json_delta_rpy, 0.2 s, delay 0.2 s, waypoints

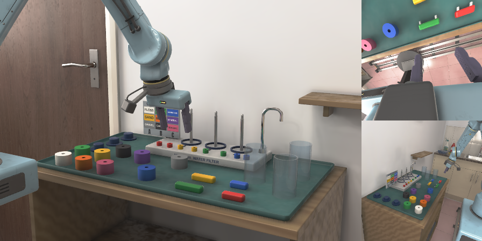R 378 -343 189, 26 -4 -96, -9 -100 1, 61. Base. Camera -559 -944 445, 84 50 -22, 51 -86 0

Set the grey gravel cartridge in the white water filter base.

{"arm": {"position": {"x": 76.1, "y": 49.2, "z": -43.6}, "rotation": {"roll": -0.4, "pitch": -6.3, "yaw": -1.9}}}
